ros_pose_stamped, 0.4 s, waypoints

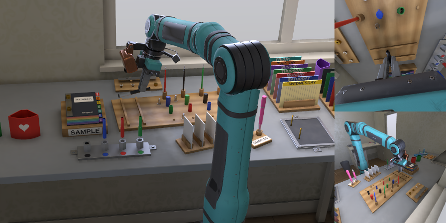R 474 327 102, -12 23 -97, -89 -46 0, 8. Camera -1189 -23 1047, 84 13 -52, 17 -98 3
pose: {position: {x: 0.4737, y: 0.3267, z: 0.1023}, orientation: {x: -0.848, y: 0.513, z: 0.110, w: 0.069}}
gripper: {position: 0.0082}

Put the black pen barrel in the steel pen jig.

pose: {position: {x: 0.3953, y: 0.3571, z: 0.1746}, orientation: {x: -0.901, y: 0.424, z: -0.084, w: -0.037}}
gripper: {position: 0.0003}
